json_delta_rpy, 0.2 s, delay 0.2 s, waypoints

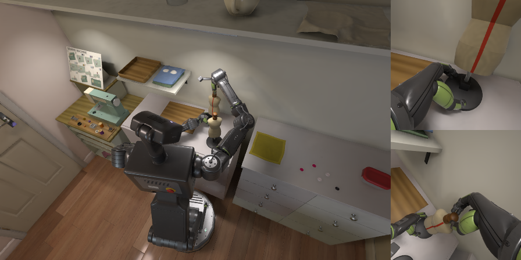R 630 -173 320, 0 -1 -100, 99 16 0, 20, tips 15 30 124, 24 64 125, 6 66 125, -10 40 62, -21 39 56. L 616 -146 27, 25 -69 -68, -96 -26 -9, 66, tips 15 -6 124, 24 -87 125, 6 -88 125, -10 -40 66, -21 -39 60. Base. Camera -318 -268 1147, 58 16 -80, 17 -98 -7

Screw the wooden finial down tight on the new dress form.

{"right": {"position": {"x": 3.0, "y": 3.0, "z": -0.2}, "rotation": {"roll": 0.0, "pitch": 0.1, "yaw": -25.5}, "grip": 0.05, "thumb": {"thumb_x": 1.8, "thumb_y": 17.3, "thumb_z": -5.4}, "index": {"index_x": -1.2, "index_y": -7.6, "index_z": -2.1}, "middle": {"middle_x": -0.3, "middle_y": -8.6, "middle_z": -3.0}, "ring": {"ring_x": 0.0, "ring_y": 0.0, "ring_z": -2.7}, "little": {"little_x": 0.7, "little_y": 1.0, "little_z": -1.6}}, "left": {"position": {"x": 0.6, "y": 1.7, "z": -10.1}, "rotation": {"roll": 0.6, "pitch": 0.3, "yaw": 0.3}, "grip": 0.53, "thumb": {"thumb_x": -5.6, "thumb_y": -7.8, "thumb_z": -0.7}, "index": {"index_x": 0.0, "index_y": -0.2, "index_z": 0.0}, "middle": {"middle_x": -0.5, "middle_y": 2.4, "middle_z": 0.4}, "ring": {"ring_x": -0.1, "ring_y": 0.1, "ring_z": -1.0}, "little": {"little_x": 0.3, "little_y": 0.1, "little_z": 0.0}}, "base": {"forward": 0.0, "left": 0.5, "turn_left": 0.0}}
